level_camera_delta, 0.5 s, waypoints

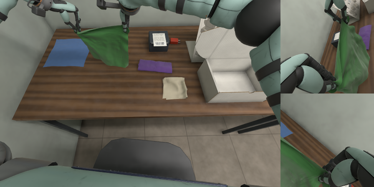R -65 302 459, -16 99 0, -2 0 100, 0, tips 12 34 104, 18 39 105, 4 37 104. L -256 301 458, 0 100 0, -67 0 -74, 0, tips 12 -32 104, 18 -41 105, 3 -37 105. Base. Head 6 54. Camera 565, -1 88 47, 100 1 0

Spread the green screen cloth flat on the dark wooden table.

R501498500501500499500t506534479i495477486m501490493 L500501500500501500500t506465480i496524485m501511493 B500500500
